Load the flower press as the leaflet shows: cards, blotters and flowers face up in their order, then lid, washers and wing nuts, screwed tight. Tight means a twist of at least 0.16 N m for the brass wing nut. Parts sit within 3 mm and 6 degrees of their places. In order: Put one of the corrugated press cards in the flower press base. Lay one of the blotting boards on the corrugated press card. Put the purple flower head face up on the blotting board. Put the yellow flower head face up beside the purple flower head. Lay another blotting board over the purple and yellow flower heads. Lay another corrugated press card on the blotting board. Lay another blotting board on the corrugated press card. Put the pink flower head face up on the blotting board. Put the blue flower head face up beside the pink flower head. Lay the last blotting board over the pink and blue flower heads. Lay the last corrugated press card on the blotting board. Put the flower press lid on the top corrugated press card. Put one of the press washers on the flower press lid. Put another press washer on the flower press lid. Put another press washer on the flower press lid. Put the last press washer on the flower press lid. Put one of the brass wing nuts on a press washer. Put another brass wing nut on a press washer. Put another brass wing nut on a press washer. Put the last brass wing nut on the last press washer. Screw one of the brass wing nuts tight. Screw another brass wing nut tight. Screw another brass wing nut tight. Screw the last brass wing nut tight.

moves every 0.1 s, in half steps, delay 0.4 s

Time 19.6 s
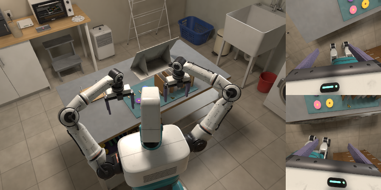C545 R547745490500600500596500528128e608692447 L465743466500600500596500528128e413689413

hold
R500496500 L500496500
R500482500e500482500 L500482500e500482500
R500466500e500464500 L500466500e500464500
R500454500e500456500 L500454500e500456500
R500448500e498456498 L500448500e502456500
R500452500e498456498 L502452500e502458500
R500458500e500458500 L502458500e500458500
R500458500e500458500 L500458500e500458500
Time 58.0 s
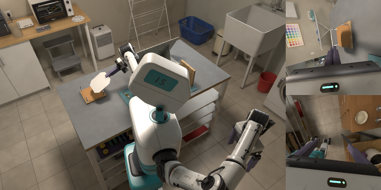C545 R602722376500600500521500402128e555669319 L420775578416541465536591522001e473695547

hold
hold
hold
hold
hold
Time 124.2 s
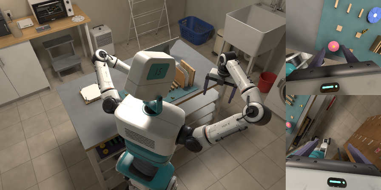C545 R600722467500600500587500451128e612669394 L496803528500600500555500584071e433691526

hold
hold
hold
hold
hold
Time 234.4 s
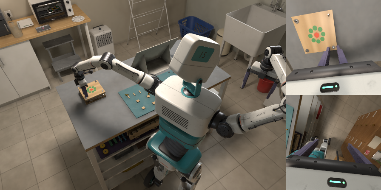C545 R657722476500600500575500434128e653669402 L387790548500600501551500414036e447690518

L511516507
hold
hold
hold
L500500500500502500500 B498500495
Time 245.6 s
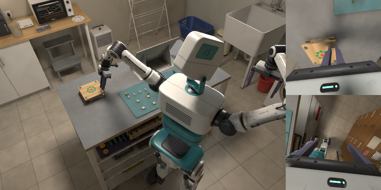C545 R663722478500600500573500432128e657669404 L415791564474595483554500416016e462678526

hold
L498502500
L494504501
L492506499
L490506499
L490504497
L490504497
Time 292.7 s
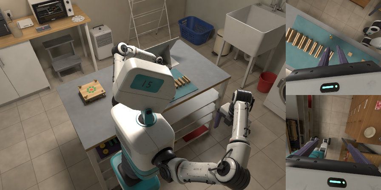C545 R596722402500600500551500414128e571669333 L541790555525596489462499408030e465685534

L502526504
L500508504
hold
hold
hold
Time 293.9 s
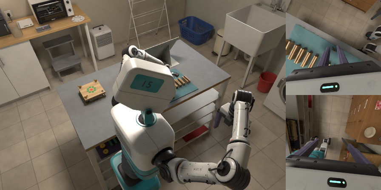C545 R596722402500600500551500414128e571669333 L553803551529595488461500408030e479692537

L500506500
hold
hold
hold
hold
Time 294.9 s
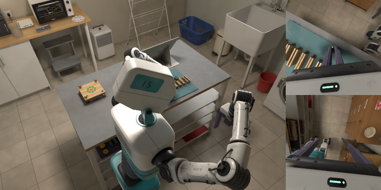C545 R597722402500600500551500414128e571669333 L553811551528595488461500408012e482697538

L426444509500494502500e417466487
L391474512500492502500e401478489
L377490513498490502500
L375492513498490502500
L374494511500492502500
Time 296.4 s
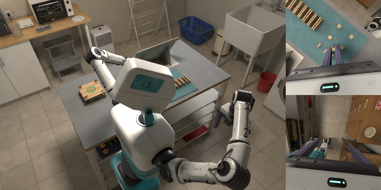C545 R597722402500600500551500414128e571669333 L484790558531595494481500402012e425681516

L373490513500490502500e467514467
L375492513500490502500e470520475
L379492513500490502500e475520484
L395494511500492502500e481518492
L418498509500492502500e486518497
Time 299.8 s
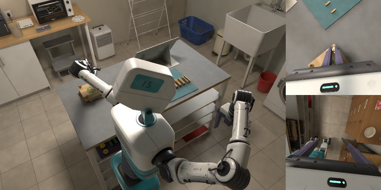C545 R597722402500600500551500414128e571669333 L415795565531595500500500400012e405692501

L498504498500550500500
L498504498500598500500
L498504498500614500500
L498504500502614500500
L496504500502616500500e515526533
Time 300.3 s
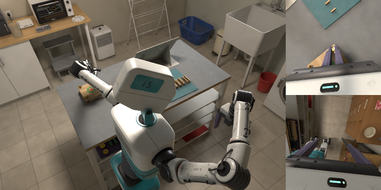C545 R597722402500600500551500414128e571669333 L415797565531595500500500400011e405693502

L496502500502616500500
L496502500502616498500
L496502502502608498519
L496502502502568498500
L498502502502524498500
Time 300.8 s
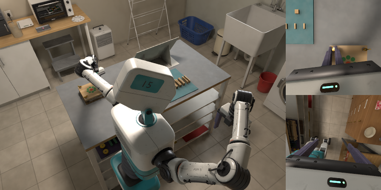C545 R597722402500600500551500414128e571669333 L414797564516595473415499447011e408702514

L500502502500504498500
L502496502
L502476500
L504454498502502498504e490488483
L521444492504510496500
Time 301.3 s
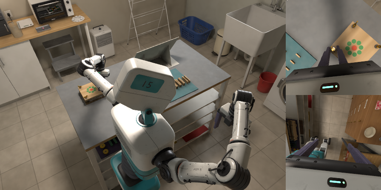C545 R597722402500600500551500414128e571669333 L413797564494595470402500518030e410702516

L545446486505520493511
L578468475505528492500
L605490467505532490505
L617500464507534489500
L619500461507534489500e496502496
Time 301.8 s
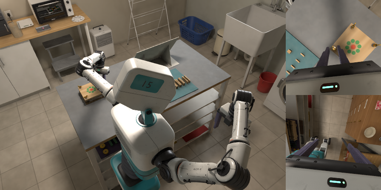C545 R596722402500600500551500414128e571669333 L415789564495596471402501521034e409699513

L621500461507534489500
L623500463507534489500
L621502463507534489500
L619500463509536491500
L621500461509536491500
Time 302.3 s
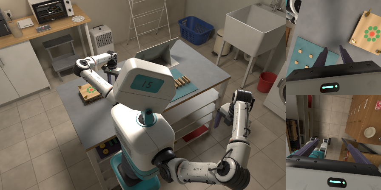C545 R597722402500600500551500414128e571669333 L442784555495598479413506549050e408695509

L621500461507534491500e538552563
L619500461507534493500e549570572
L619500463507536493500e567592578
L615500464510536495500
L607502466510534495500
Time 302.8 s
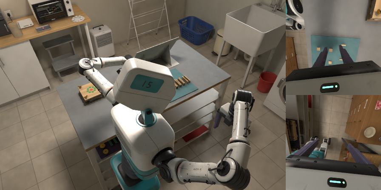C545 R596722402500600500551500414128e571669333 L475784545497599489435506576050e413701518

L574512477506526495500
L537520489504516498500
L512516497502508500500
L504506498
hold
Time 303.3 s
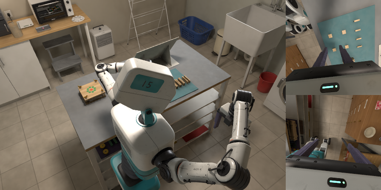C545 R597722402500600500551500414128e571669333 L507784535499600498464501593050e433728538

hold
B499500501
B492500507
B478500519
B463499532
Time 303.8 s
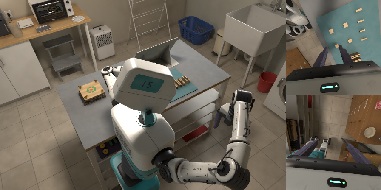C545 R597722402500600500551500414128e571669333 L512787534500600500471500596050e439734540

R492496499 L492498499 B451498542
B444498548
B442497550
B445497547
B453498541
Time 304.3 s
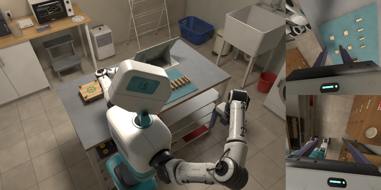C545 R590722404499600500556500417128e567669333 L498787530499600499466500594050e425734533

B464499532
L502502502500500500500 B478499520
L504502502
R506502499 B499500497
B497501490
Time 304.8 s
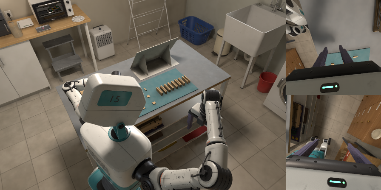C545 R565722404500600500570500428128e556669331 L452787513500600500450500587050e379734502

B492501484
L498498498 B488500479
B484500474
B481500468
B479501463
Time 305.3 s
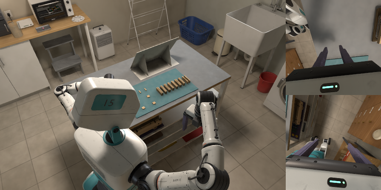C545 R561722402500600500571500430128e553669328 L446787508500600500448500586050e372734496

L500498498 B476501458
B473501453
R500500498 B471501448
L500500500 B469502444
B466502440
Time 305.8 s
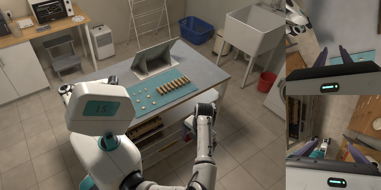C545 R556722384500600500563500423128e540669312 L453787502500600500458500591050e379734498

L500500500500502500500 B464502435
B462502431
B460503429
R498500500 B459503426
B457503423
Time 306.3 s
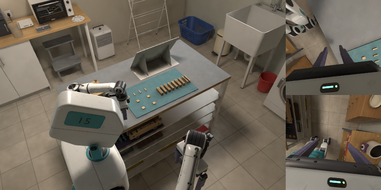C545 R541722353500600500546500411128e511669285 L465787489500600500477500597050e391734500

L502500500 B456503420
B455504419
B454504417
B453503416
B452503415
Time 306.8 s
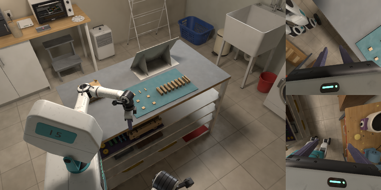C545 R512722316500600500520500402128e465669259 L476787468500600500505500600050e409734499

R500500498 B452504415
B453504415
B453504415
B453504416
B454504417
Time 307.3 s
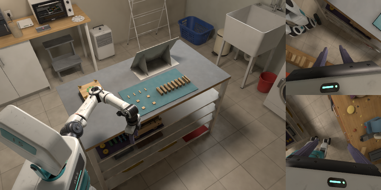C545 R468722285500600500489500401128e405669246 L481787441499600500536500593050e427735491

B455503418
B456503420
B457503423
B458503426
B460502429
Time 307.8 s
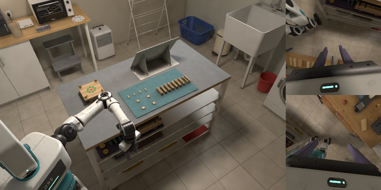C545 R416722270500600500458501409128e344669253 L478787414500600500564500577050e443735478

B462502432
R502500500 B464502435
L500502502 B467502439
B469502444
B471502448
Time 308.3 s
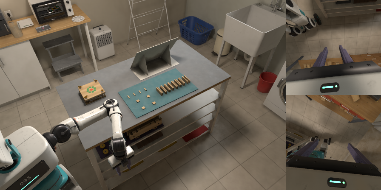C545 R366722271500600500434500425128e293669275 L467787391500600500583500555050e452735463

B473501453
B477501458
B480500463
L502500500 B482500468
R502500500 B485500474
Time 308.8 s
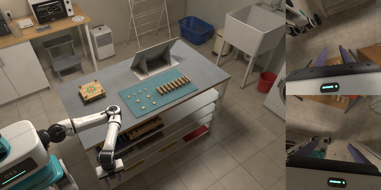C545 R330722282500600500418500442128e259669302 L455787376500600500594500535050e456734450

B488501480
B492500485
R504500498 L502502500500498500500 B495500490
B497500497
B490500506
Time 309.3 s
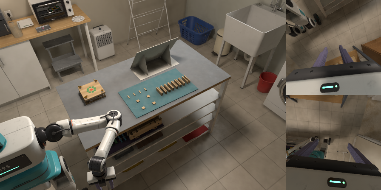C545 R309722292500600500411500454128e242669322 L446787369500600500597500522050e457734442

L500500502 B476500517
B461499526
B451499532
R498498504 L498498504 B450498532
B458499527
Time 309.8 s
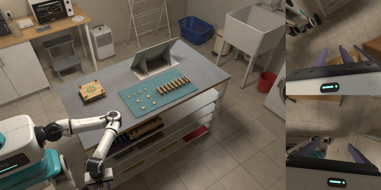C545 R306722295500600500410500456128e239669327 L444787369500600500598500521050e456734442

B473499518
L501502494
R501504494
R501504494
hold
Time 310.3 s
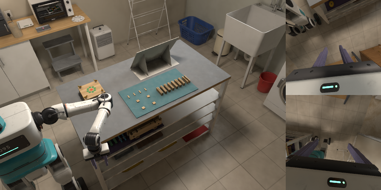C545 R306722316500600500416500446128e236669339 L435787404500600500595500531050e439733477

hold
hold
hold
hold
B494500504
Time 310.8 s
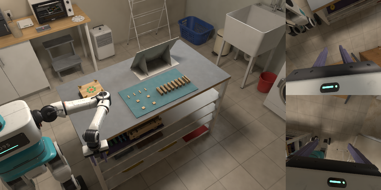C545 R306722317500600500416500445128e236669340 L434787406500600500595500532050e438734480

B483500512
B471499520
B460499526
R498498504 L498498504 B451499532
B445498537
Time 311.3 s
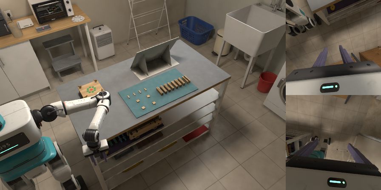C545 R306722317500600500416500445128e236669341 L434787407500600500594500533050e437734481

B440498541
R500500500 B436498543
B434497544
B435497544
B438497542
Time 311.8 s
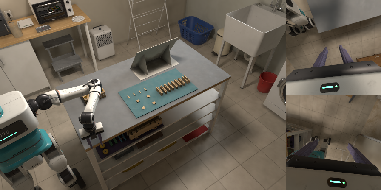C545 R304722336500600500423500437128e232669351 L422787439500600500590500543050e417734513

B442498539
B449498535
B457499529
B467499523
B478500516
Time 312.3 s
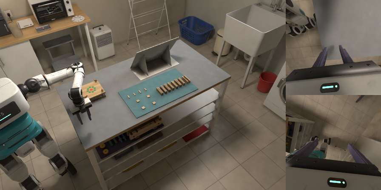C545 R297722364500600500434500425128e224669367 L396787485500600500582500557050e380734557

R500502496 L502502496 B489500508
B498500504
B503500508
R502500500 L502500500 B505500518
B506500527
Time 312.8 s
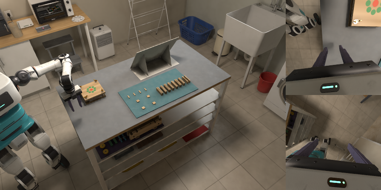C545 R291722381500600500442500418128e218669376 L377787511500600500576500565050e353733581

R502498502 L500500502 B507500536
R502500500 L500500502 B509501544
B512501551
R502500502 B514501558
B515501564
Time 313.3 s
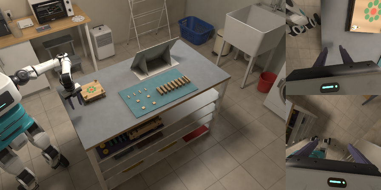C545 R297722382500600500447500415128e224669374 L377787517500600500572500569050e349734585

B516501570
L498500502 B517501574
B518501577
B519501579
B519501581
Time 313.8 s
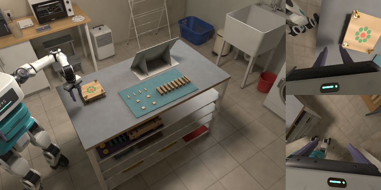C545 R323722390500600500465500406128e253669367 L374787538500600500557500582050e333734600

B519502581
R500500502 B519502581
B519501579
B518501577
B517501573
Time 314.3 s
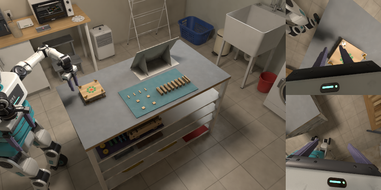C545 R357722409500600500494500400128e296669368 L361787566500600500531500595050e304733613

B516501568
B515501562
R500500498 B513501556
B511501550
L500500500 B510500542
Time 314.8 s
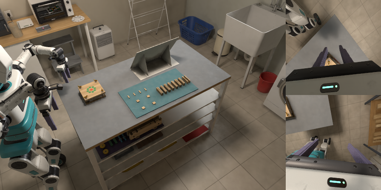C545 R383722439500600500523500403128e338669381 L342787590500600500501500600050e273733618

B508500534
B506500525
R500500498 L502500498 B504500517
R498500496
hold
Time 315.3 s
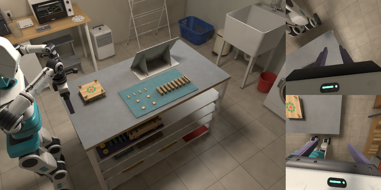C545 R396722463500600500542500409128e363669397 L324787602500600500481500598050e252733616

R500500498
hold
hold
R502500498
R505500490
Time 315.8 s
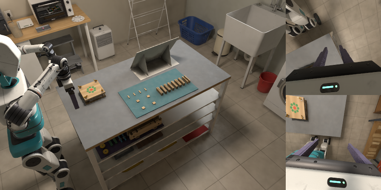C545 R398722469500600500547500412128e369669401 L320787605500600500476500597050e247734614

R514500475504498500500e492508477
R526504456508494499500e484516459
R535510437510490499500e481528443
R537516424514488499500e480542433
R535528419516484499500e478554428
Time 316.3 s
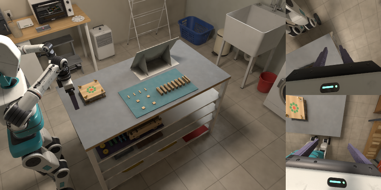C545 R399722467500600500547500412128e369669400 L320787605500600500476500597050e247734614

R531540419516478501500e480564428
R526554425518474500500e484572433
R519564440518470500500e489578441
R510570459518466500500e496580454
R506570475518464500500e503578466
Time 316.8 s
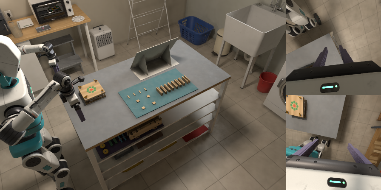C545 R408727449500599514558512419128e364679385 L320787604500600500476500597050e247734614

R501564490516466499500e506566477
R498554500512470499500e509552487
R497540506508476499500e509540493
R499526506506486499500e508526497
R498512502502494500500
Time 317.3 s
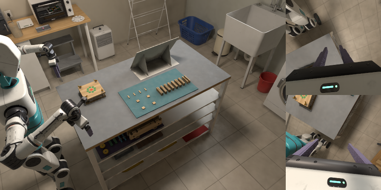C545 R412745437492595531579526444128e362701370 L320787604500600500476500597050e247734614

hold
hold
hold
hold
R500502502502498500500
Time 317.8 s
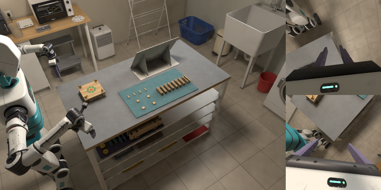C545 R411753438487593536587528459128e364711368 L320787604500600500476500597050e247734614

R498510504504494500500
R499520508506488499500
R497528512506482499500e514538501
R496534518508476497500e520548504
R493540529512468497500e523556508
R487546539514460495500e527564512
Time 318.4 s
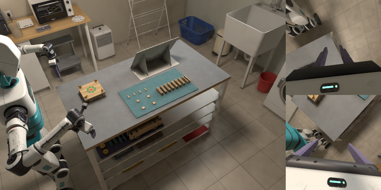C545 R411754438486592537588529462128e364712368 L320787605500600500476500597050e247734614

R484550552515454493500e536568521
R482550566517448490500e543570534
R477546580517442488500e550568546
R470544591517436486500e555562557
R464538598519428482500e558554569
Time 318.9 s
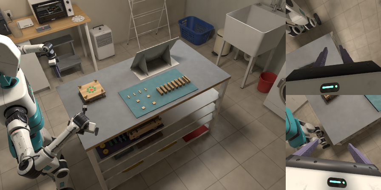C545 R409765446477588541596528492128e370726369 L320787604500600500476500597050e247734614

R461530604518424478500e559544579
R455522604518422474500e560532593
R451516603516418473500e557520595
R448512597513416471500e553506604
R448508591511418469500e548492606
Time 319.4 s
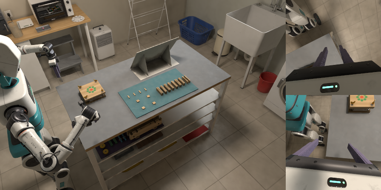C545 R401777470464586537584512553128e384743384 L320787605500600500476500597050e247734614

R447504581509420467500e539482605
R452502571507422465500e531476604
R457500560503428468500e524468592
R464500549501434470500e516462587
R469500539500440472500e509462576
